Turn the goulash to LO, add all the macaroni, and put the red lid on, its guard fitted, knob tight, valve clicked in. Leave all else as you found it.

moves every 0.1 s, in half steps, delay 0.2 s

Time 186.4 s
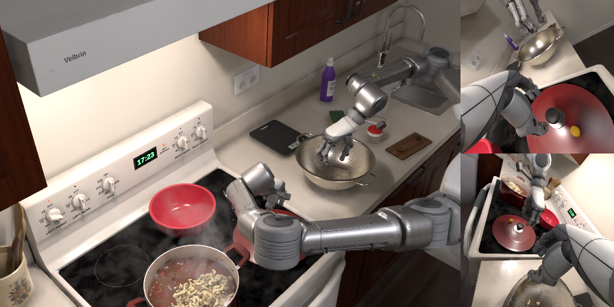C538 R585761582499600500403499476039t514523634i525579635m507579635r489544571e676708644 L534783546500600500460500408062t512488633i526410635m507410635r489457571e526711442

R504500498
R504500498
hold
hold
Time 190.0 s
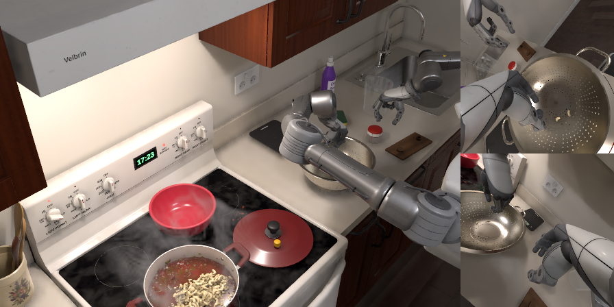C538 R644765647500600500417500556039t514523634i525579635m507579635r489544571e751698629 L588786622476597497418478448008t517467622i518432624m506453580r489457572e549713534

L485556493
L491536495
hold
hold
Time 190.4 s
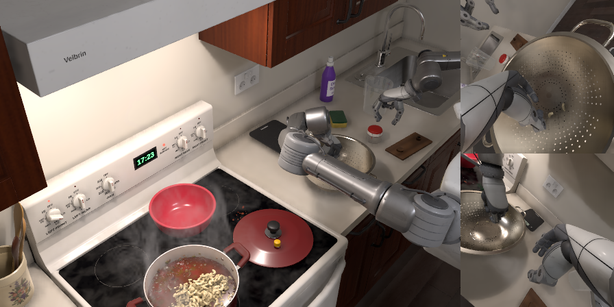C538 R644765646500600500417500556039t514523634i525579635m507579635r489544571e751698629 L585799621476597497418478448009t517467622i518431623m506453581r489457571e548721534

hold
hold
hold
hold
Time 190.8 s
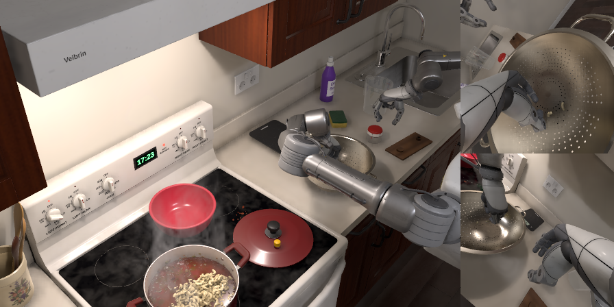C538 R644765647500600500417500556039t514523634i525579635m507579635r489544571e751698629 L585799621475597498418478448009t517467622i518431623m506453581r489457571e548722534

R497498495 L498498496
hold
hold
hold
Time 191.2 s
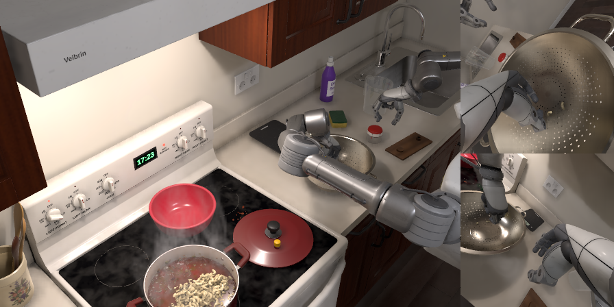C538 R644765646500600500417500556039t514523634i525579635m507579635r489544571e750698629 L584799621475597498418478448009t517467622i518431623m506453581r489457571e548722534

R501496496 L497516495
L494534495
L493542496
L493540496
